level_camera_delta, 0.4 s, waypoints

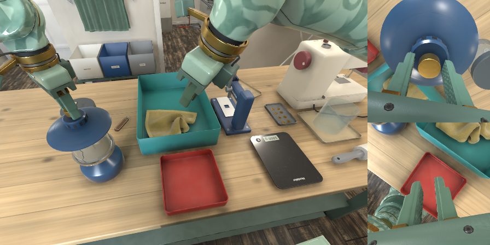R 11 220 287, -33 92 21, 54 0 84, 18. L -284 285 320, 0 100 0, -78 0 62, 38. Base. Head -14 46. Camera 553, 0 72 70, 100 0 0

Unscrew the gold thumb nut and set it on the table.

R500500500 L500501500500601500500 B500500500
